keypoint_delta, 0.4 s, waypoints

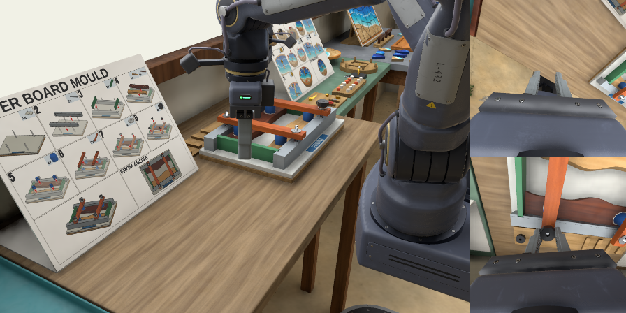R 70 408 1239, 0 100 0, -30 0 -96, 29. L 17 323 677, 0 100 0, 2 0 100, 31. Base. Camera 515, 0 45 89, 100 0 0

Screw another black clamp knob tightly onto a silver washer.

R500499500503501514497501485 L499500500 B500500500
